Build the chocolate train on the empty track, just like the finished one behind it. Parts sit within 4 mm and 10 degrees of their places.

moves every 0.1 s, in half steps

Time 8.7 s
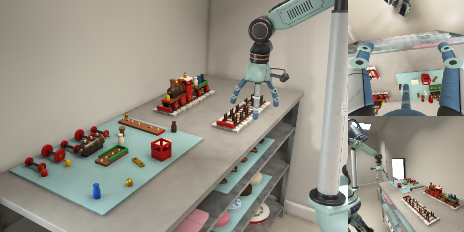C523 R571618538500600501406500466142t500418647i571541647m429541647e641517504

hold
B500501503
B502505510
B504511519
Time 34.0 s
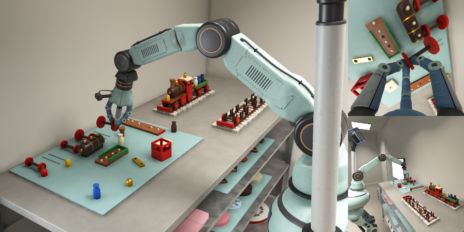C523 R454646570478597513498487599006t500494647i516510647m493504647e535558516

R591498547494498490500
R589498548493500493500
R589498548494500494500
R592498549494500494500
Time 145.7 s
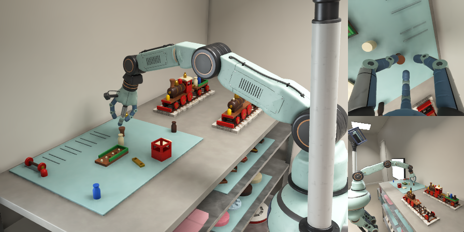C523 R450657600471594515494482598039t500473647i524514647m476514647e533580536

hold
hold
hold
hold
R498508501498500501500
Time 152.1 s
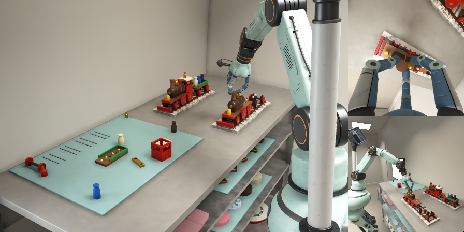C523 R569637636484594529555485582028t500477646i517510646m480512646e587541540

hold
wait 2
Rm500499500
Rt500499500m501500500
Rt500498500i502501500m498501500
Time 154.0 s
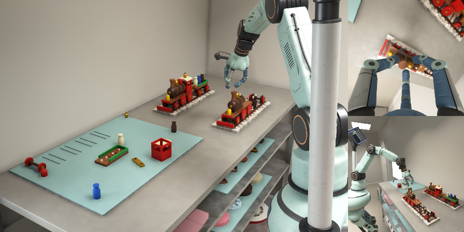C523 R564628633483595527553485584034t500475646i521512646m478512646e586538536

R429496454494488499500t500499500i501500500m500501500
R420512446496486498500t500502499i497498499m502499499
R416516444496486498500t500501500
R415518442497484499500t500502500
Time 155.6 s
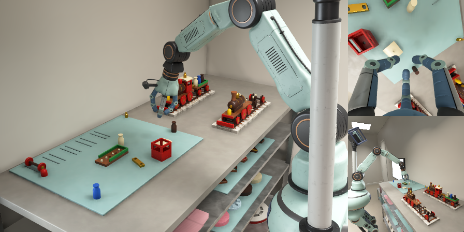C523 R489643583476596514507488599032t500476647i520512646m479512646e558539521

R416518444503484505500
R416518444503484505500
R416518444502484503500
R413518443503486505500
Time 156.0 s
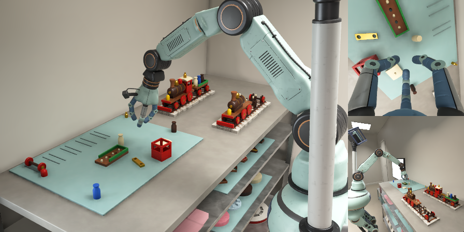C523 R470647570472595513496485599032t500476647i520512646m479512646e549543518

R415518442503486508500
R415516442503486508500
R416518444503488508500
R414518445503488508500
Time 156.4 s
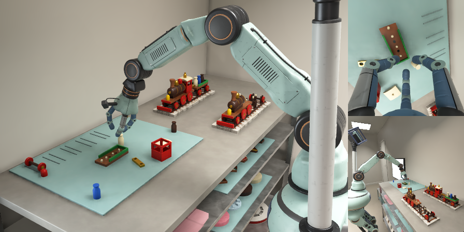C523 R451650558466593512487483598032t500476647i520512646m479512646e540549515

R413518443504488510500
R415518442504488510500
R416516444504488510500
R413518443505490511500
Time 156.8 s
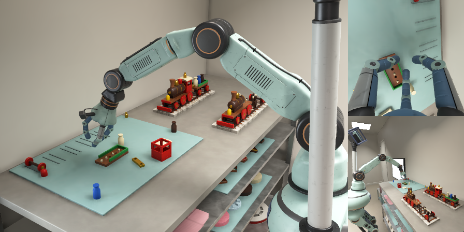C523 R432654545459591511480479596032t500476647i520512646m479512646e531558510

R416518444503490512500
R416518444504490514500
R414518445504490514500
R416518444504492514500
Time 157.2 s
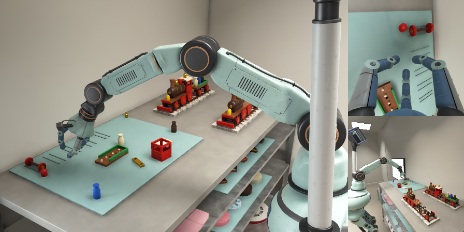C523 R413658533450586511475474593032t500476647i521512646m479512646e522569505

R419518445503492517500
R425514452503494517500
R439514463501496513500
R460516473501496509500
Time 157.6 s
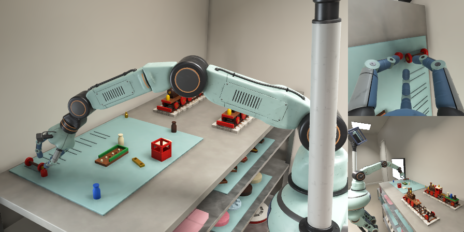C523 R397661523442581510474470592032t500476647i521512646m479512646e515582500

R480518487501498506500
R492512495
hold
hold
hold
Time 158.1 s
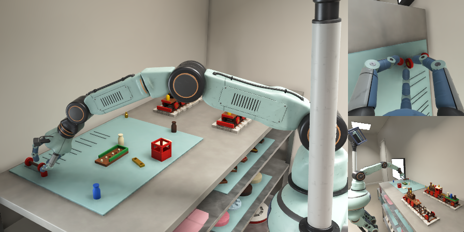C523 R396663522440580510474469591032t500476647i521512646m479512646e514585499

hold
R496506500
R491514501
R489522502
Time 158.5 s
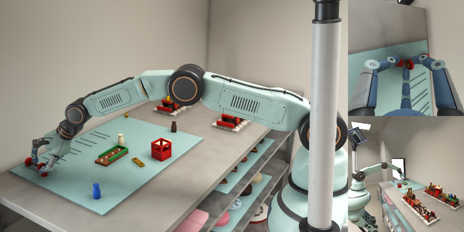C523 R394665522440580510474469591032t500476647i521512646m479512646e513588499

R489524502t500505500i496497500m503498500
R494524501
R497518499t500505500m504498500
R500508500t500504500i496498500m504498500
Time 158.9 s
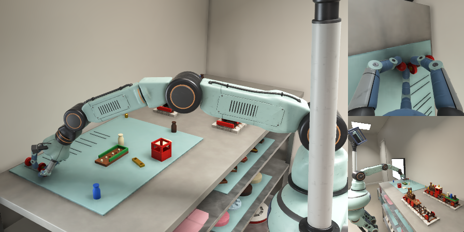C523 R393670522440580510474469591024t500481647i517510646m483511646e512593499

R500504500t500501500i499500500m501499500
Rt500502499i498499499m502498499
Rm501497499
Rt500504499i497498499m503496499
Rt500503499
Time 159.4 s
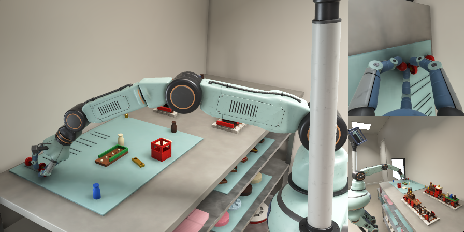C523 R393670522440579510474469591020t500482647i514508645m484511646e512594499

hold
hold
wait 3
R501488502
R507474503
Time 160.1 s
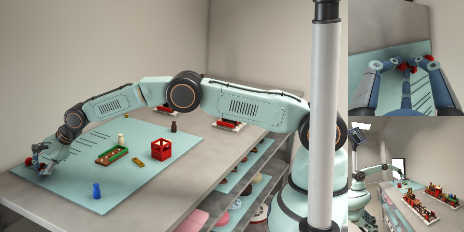C523 R394668522440580510474469591019t500482647i513507645m484511647e512593499

R521464515498504497500
R542464530496508490500
R562470544497512488500
R575476552497516488500
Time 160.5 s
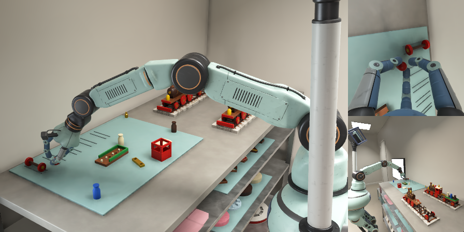C523 R404661530446583512479473594019t500482647i513507645m484511647e516580502

R581480555496516486500
R584480556496518486500
R585480558497518488500
R584482559498518489500
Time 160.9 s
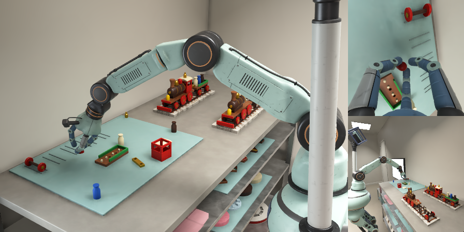C523 R423657542455588516489476597019t500482647i513507645m484511647e524566507

R585482560498520489500
R585482558497522492500
R585480558497522492500
R583480557499520491500
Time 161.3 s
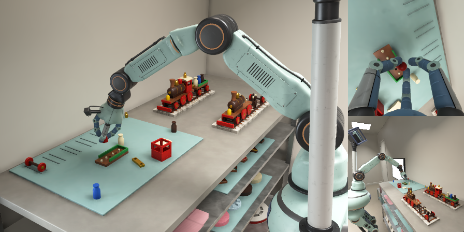C523 R442653555463591521503478598019t500482647i513507645m484511647e533555511

R583482557500520493500
R583482557499522494500
R584482559500522496500
R584482559501522494500
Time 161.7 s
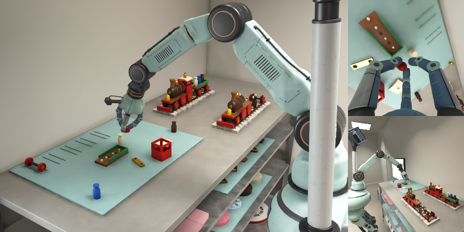C523 R461649568470592526518478596019t500482647i513507645m484511647e542547514

R583482557501524494500
R584480559501524497500
R585480558501524497500
R585482558502524496500
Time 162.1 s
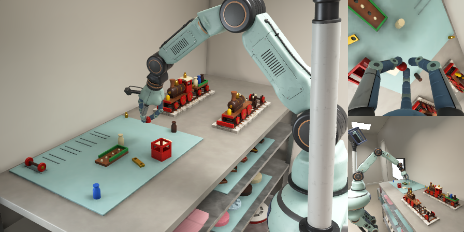C523 R480645581477592532535477591019t500482647i513507645m484511647e551541516

R583482557503524498500
R583482557503526498500
R583482557503526498500
R584480559504524500500
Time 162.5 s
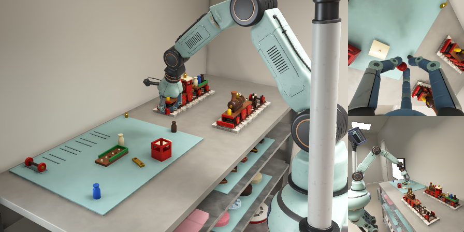C523 R499641594484591537551475582019t500482647i513507645m484511647e558537518

R585480558504524500500
R583482557504526500500
R584482559504526500500
R584482559506526501500
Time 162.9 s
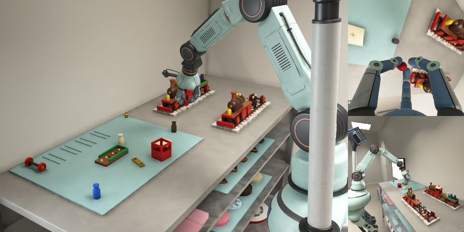C523 R517637607491590542566473570019t500482647i513507645m484511647e565535521

R585480558506526501500
R585480558507526500500
R583482557507526500500
R583482557508526502500
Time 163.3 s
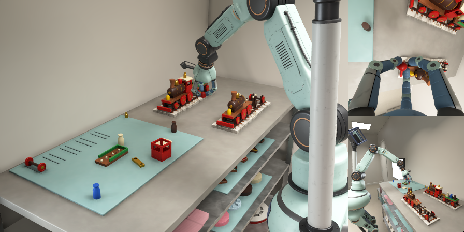C523 R536633620499588548579472554019t500482647i513507645m484511647e571533523

R584482559508526502500
R584480559508526502500
R584480559510524501500
R584480559510524501500
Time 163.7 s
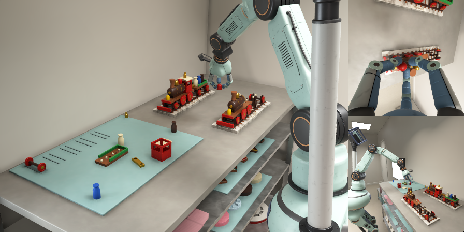C523 R555628633507585553588470537019t500482647i513507645m484511647e576534527

R585482558510524501500
R583484557510522501500
R576492554510522501500
R570506548510520501500
